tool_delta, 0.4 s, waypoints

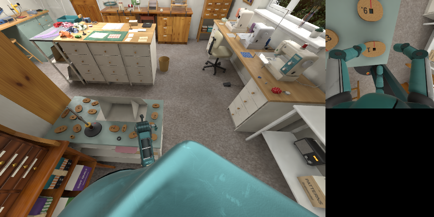R -87 730 318, 33 93 17, 88 -23 -42, 75, tips 0 -46 152, 40 23 152, -39 23 153. Base. Head -54 53. Camera 1581, 0 80 60, 100 0 0

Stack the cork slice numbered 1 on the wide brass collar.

R503516510511470546501t500500501i500500500m500501500 B500500500
